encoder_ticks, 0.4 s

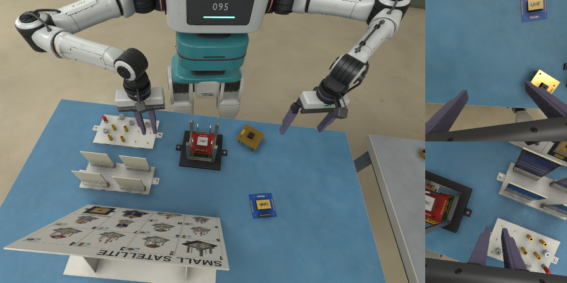R joints 81 61 -80 123 -96 92 60, 396 -247 955, 7 1 -100, 3 -100 -1, 24. L joints 109 54 -108 105 100 -85 49, 449 269 988, 0 0 -100, 0 -100 0, 128. Torso joints 389. Base. Camera 834 -138 1603, -50 13 -86, 12 99 8
2969,2740,1140,3445,957,3094,2728,24,3287,2666,818,3248,3185,1086,2605,128,389,0,0,2048

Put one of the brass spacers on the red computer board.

2931,2896,1131,3419,969,3053,2487,24,3287,2665,817,3247,3184,1085,2605,128,389,0,0,2048
